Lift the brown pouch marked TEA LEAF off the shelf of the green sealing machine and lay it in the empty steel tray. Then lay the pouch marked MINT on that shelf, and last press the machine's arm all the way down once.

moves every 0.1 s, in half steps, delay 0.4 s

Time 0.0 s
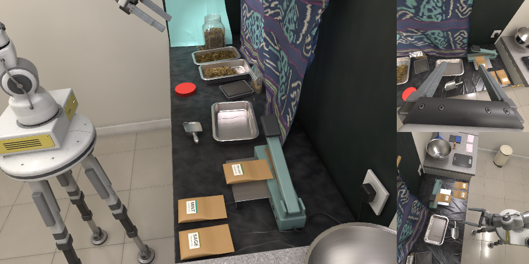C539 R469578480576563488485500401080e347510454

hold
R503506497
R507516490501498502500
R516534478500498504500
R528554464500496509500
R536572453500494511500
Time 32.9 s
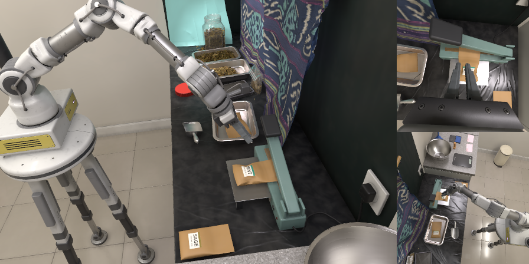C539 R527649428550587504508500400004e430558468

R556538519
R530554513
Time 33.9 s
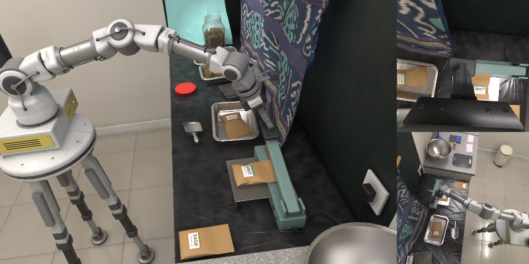C539 R545657441544590504508501400000e438581466

R501546502
R500540500
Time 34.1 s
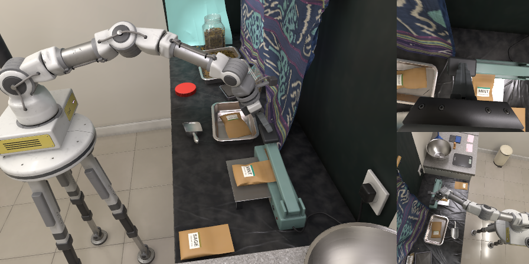C539 R544661442544590504508500400000e439582467

R502536499
R501528497
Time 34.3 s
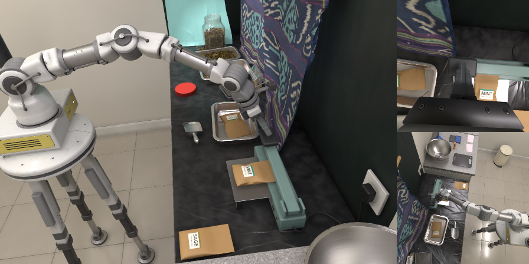C539 R544666443544590504508500400000e439585468

hold
hold
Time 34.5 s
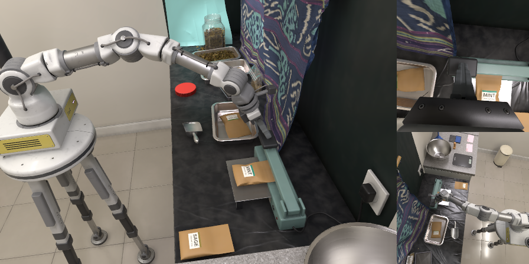C539 R544669444544590504508500400000e439587468

hold
hold
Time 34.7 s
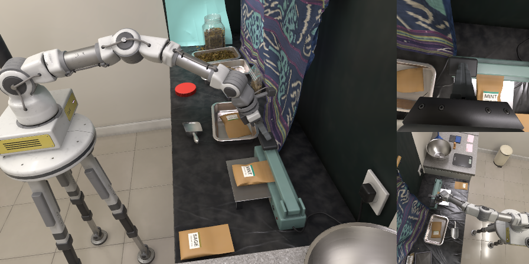C539 R544671444544590504508500400000e439588468

hold
hold
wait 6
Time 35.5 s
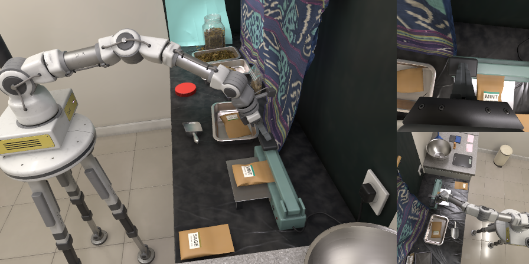C539 R544671444544590504508500400000e439588468

hold
R500506496
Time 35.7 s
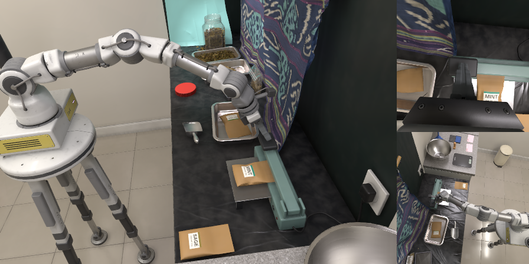C539 R544671444544590504508500400000e439588468

R501492493
R502470490
R502454486
R503444481
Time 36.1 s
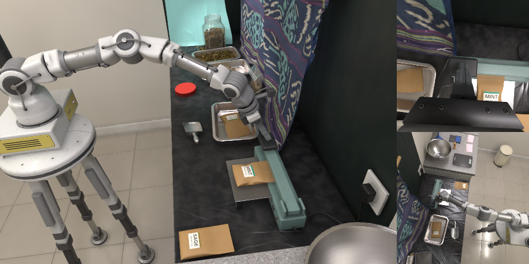C539 R544671444544590504508500400000e439588468

R502442479
R503438477
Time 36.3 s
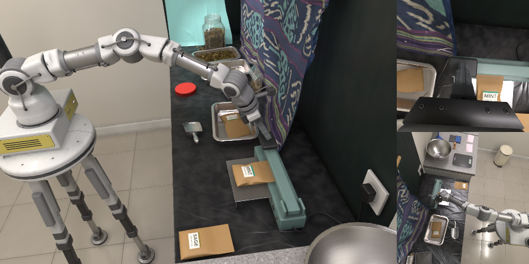C539 R544669444544590504508500400000e439587468

R501436478500500500510
R493432484500500500509
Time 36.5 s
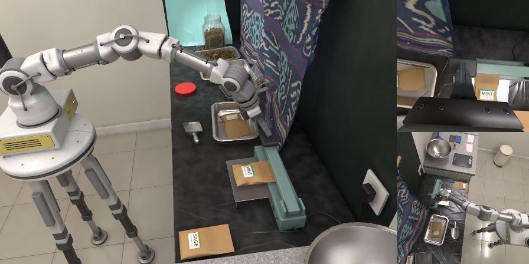C539 R544663443544590504508500400000e439584467

R478428490500500500540
R447436493500500500535
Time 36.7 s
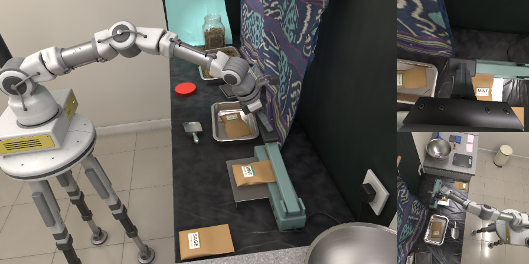C539 R545657441544590504508500400000e438581467

R419452490500500500540
R409468492500500500540
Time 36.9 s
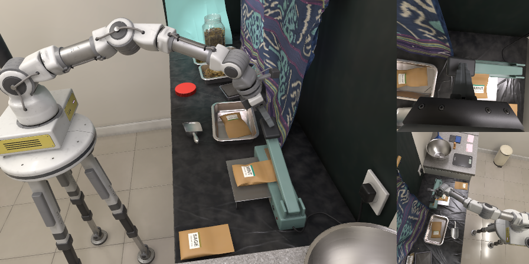C539 R545650438544590504508500400000e438578465

R416474493500500500538
R437482495
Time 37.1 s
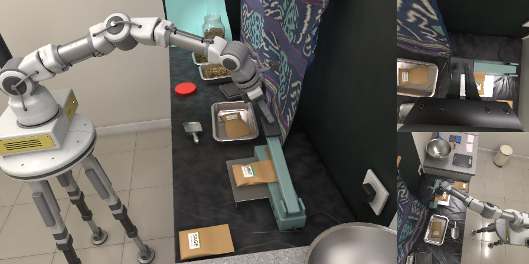C539 R542641437544590504508500400021e435569468

R459490496
R480498500
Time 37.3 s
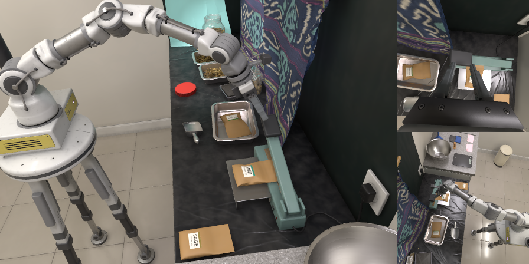C539 R535638436544590504508500400042e432563470

hold
R500500500
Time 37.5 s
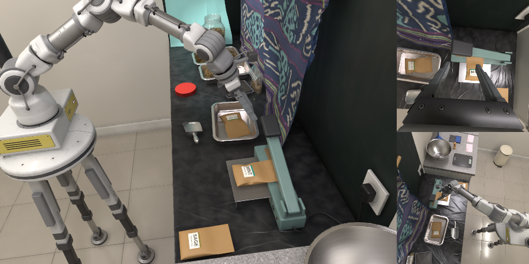C539 R525635435545589504508500400078e425552475

hold
hold
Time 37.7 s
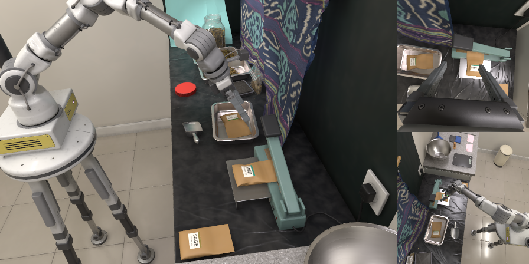C539 R522634435544590504508501400080e424550475

hold
hold
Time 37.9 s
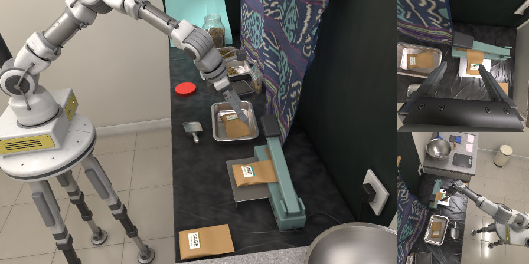C539 R521634435544590504508501400080e424550475

hold
hold
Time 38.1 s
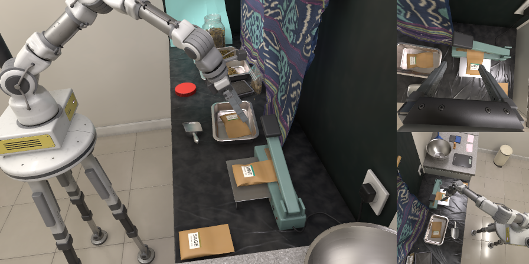C539 R521634435544590504508500400080e424550475

hold
hold
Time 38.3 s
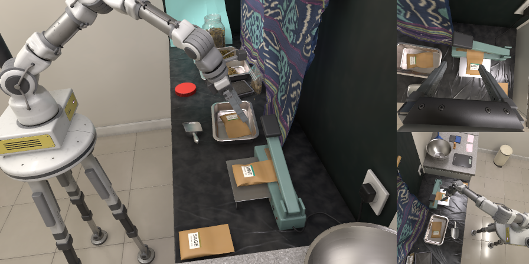C539 R521634435544590504508500400080e424550475

hold
hold
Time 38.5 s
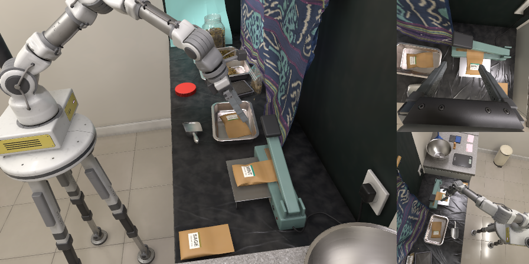C539 R521634435544590504508500400080e424550475

hold
hold
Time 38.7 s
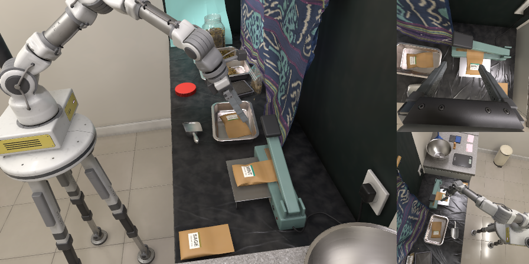C539 R521634435544590504508500400080e424550475

done
